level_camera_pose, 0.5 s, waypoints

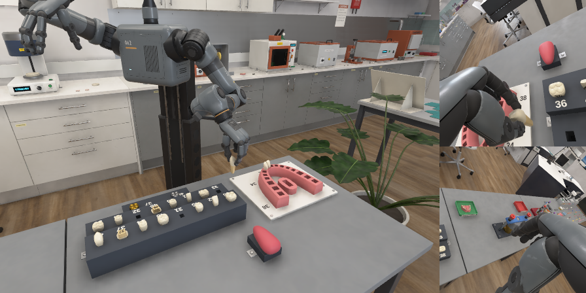R -438 59 728, 0 100 0, -42 0 -91, 96, tips 17 -13 122, 29 106 123, 6 107 125, -18 107 121. L 53 415 744, 0 100 0, -80 0 60, 7, tips 16 -29 123, 25 -60 125, 6 -44 68, -13 -41 60. Base. Camera 571, 0 44 90, 100 -1 0
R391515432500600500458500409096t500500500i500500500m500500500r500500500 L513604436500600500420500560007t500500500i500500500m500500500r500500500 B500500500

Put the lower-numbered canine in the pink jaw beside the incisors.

L532603447502600500404502528000t502494499i500506498m500500499r500499499
